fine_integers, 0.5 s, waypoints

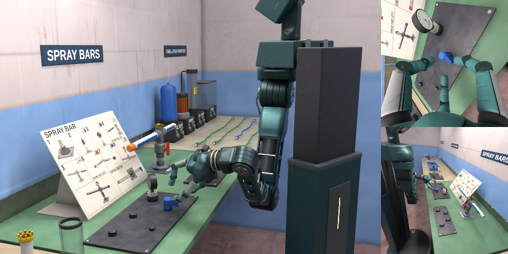R 129 378 81, 63 26 -73, -68 -27 -68, 46, tips 0 -31 153, 27 16 153, -27 16 153. Base. Camera -782 1040 504, 77 -60 -20, -62 -79 -1
12943,37818,8083,-20436,13771,-5355,4581,0,-3118,15273,2709,1564,15253,-2698,1558,15265,0,0,0

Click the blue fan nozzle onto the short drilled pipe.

16504,39373,4099,-20438,13766,-5351,4597,0,-3053,15279,2700,1601,15248,-2689,1595,15260,-6,0,5
